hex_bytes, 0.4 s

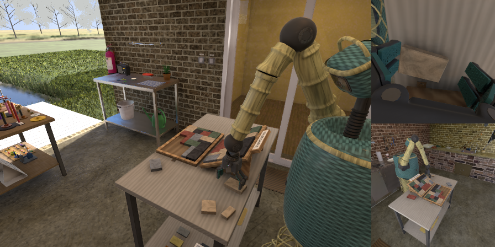R 215 705 793, 3 100 4, -76 -1 65, 110. Base. Camera 756, -1 43 90, 100 1 0

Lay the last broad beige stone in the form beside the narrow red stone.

7B676085E80880482C03B800800800
